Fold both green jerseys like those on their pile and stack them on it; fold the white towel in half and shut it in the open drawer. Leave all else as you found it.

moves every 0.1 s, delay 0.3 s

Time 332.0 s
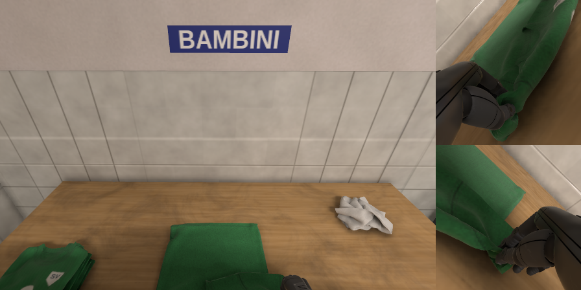C529 R551670330491599513484485598000t514537605i519546607m503539606r489538602l477540592e615605257 L454670302508599514467516407000t511456600i515450606m503454604r489458602l477456592e384583264 E500530

L500500499
L500500500
R500500500
L500500500
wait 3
E500502
E500519
E500547
E500575
E500588
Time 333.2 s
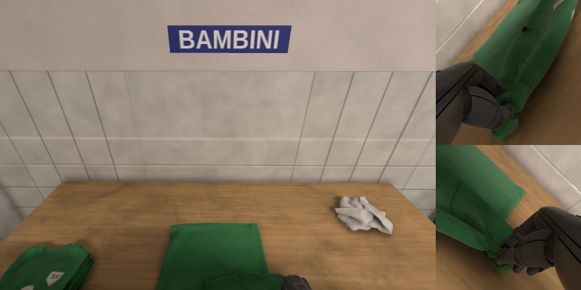C530 R551670331491599513484485598000t514537605i519546607m503539606r489538602l477540592e615605258 L454670302508599514467516407000t511456600i515450606m503454604r489458602l477456592e384583265 E500530

E500578
E500550
hold
hold
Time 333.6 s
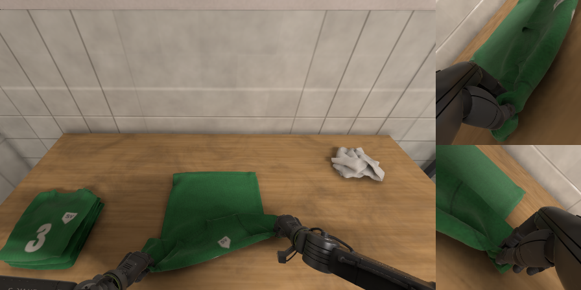C545 R551665333491599513485485598000t514537605i519546607m503539606r489538602l477540592e615601259 L454665304508599514467516407000t511456600i515450606m503454604r489458602l477456592e384579267 E500545

hold
hold
hold
hold
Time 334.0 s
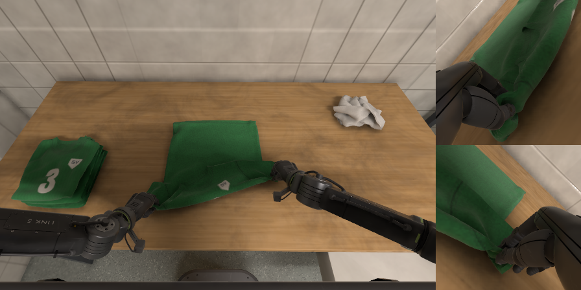C554 R551663334491599513485485598000t514537605i519546607m503539606r489538602l477540592e615598261 L454663306508599514467516407000t511456600i515450606m503454604r489458602l477456592e384576269 E500555

R500500498m501491494 Lt505482489
Rt502526488i497481492m501494496r500501500l500501500 L500500499t504490494i502515494m501504498r500498500l500498500
R500500497t500506496i499494497m500504498r500505499l499505500 L500501498t502504501i502507498m501500500r500495500l500495500
R501500496t499500499i499495498m500503499r500504500l499504500 Lt501514504i502501500m501497501r500493500l500494500
R501500496t498493499i498502499m498509500r500508500l500508500 L500501498t500518504i499498499m501494500r500491500l500492500
R501500495t498496499i498498498m499505500r500504500l500503500 L500501498t499517504i499500499r500495500l500495500
R501500495t498491499i498504498m499510500r500507500l501506500 L499501497t500513501i500495499m500493500r500493500l500493500
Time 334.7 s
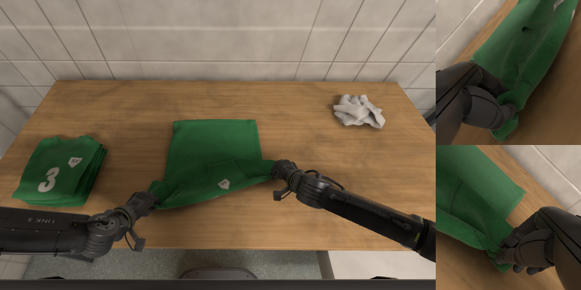C555 R551663334491599513485485598000t514537605i520547607m504541605r489540602l477542591e615598261 L454663306508599514467516407000t513458601i518450606m503454605r489455602l477454592e384576269 E500555

R501500495t499496500i499502499m500503500r500503500l500503500 L499501496t500504500i500498500m500497500r500497500l500497500
R501500496t500493500i500507500m500506500r500508500l500506500 L498501495t500504500i500494501m500495501r500494500l500493500
R500500496t500497500i501504501r500505500l500506500 L499501494t500501500r500497500l500496500
R500500495t500492500i501509501m500508500r500510500l500509500 L498501494t500505500i500494500m500494500r500494500l500493500
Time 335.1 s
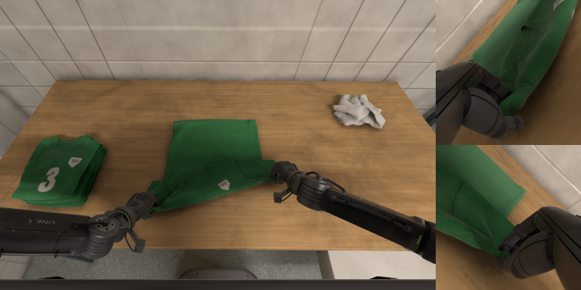C555 R551663333491599513485485598005t512530604i517547604m503549605r489547602l477548592e615598260 L454663306508599514467516407016t513476605i518448605m504447605r489447602l477446592e384576269 E500555

R501500495t500497500i500503500m500503500r500504500l500504500 L498500493t500502500i500498500m500498500r500498500l500498500
R501497495t500493500i500507500m500507500r500507500l500508500 L497500491t500506500i500494500m500494500r500494500l500494500
R501493495t501498500i500502500m500502500r500502500l500503500 L496500487t500502500i500498500m500498500r500498500l500499500
R500482494t500493500i500507500m500507500r500507500l500508500 L493500480t500507500i500493500m500493500r500493500l500493500
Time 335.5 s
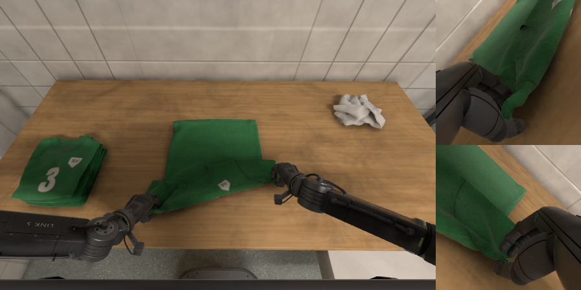C555 R551663332491599513485485598015t512525604i518553605m503554605r489553602l477555592e616598259 L453664304508599514467516407023t513478604i517443606m504443605r489443602l477441592e384577268 E500555

R500472495t500498500i500502500m500502500r500502500l500502500 L491500475t500502500i500499500m500499500r500499500l500499500
R501468497t500493500i500507500m500507500r500507500l500506500 L493498478t500506500i500494500m500494500r500494500l500494500
R501470499t500498500i500502500m500502500r500502500l500501500 L496494486t500502500i500499500m500499500r500498500l500499500
R501473503499500499500t500493500i500507500m500506500r500507500l501505500 L499485494499499500500t500505500i500495500m500495500r500495500l500495500
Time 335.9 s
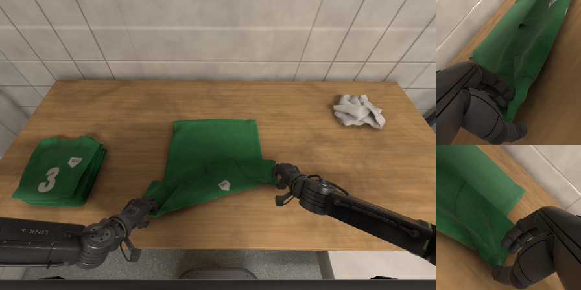C555 R552661330491599513485485598026t513520604i518559605m503559605r489559602l476561592e617597258 L452664300508599514467516407032t513483604i518438606m504438605r489438602l477436592e383576265 E500555

R500475507498500498500t500498500i500502500m501501500r500502500l500502500e503488512 L502477497498498501500t500502500i500499500m500499500r500499500l500499500
R500478510496500498500t500494500i500505500m501505500r500505500l500506500 L504470499498498501500t500503500i500497500m500497500r500497500l500497500
R500481512496500498500t500498500i500502500m500502500r500501500l500502500 L506467499498498501500
R500486511496500498500t500496500i500503500m500503500r500503500l500503500 L506469499499498501500t500502500i500498500m500498500r500498500l500498500
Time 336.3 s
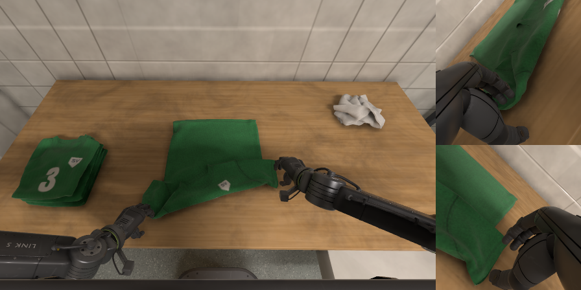C555 R552649330491599513485486598039t512514604i518565605m503566605r489566602l477567592e620591260 L450661295508599513467515407042t512488604i518433606m504433605r489433602l477431592e380573261 E500555

R500490509 L506475499499498501500
R500494505 L503484499r500499500
hold
hold
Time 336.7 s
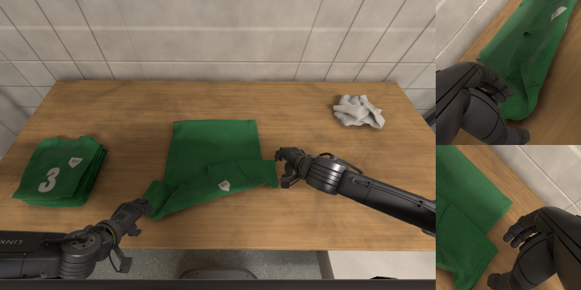C555 R552644334494599508485491598046t512510604i518569605m503569605r489569602l477571592e620589265 L452651294506599511470512406046t512490604i518431606m504431605r489431602l477429592e378569258 E500555

hold
hold
R500499500499501499500 L505496504499499501500
L510493509499498501500
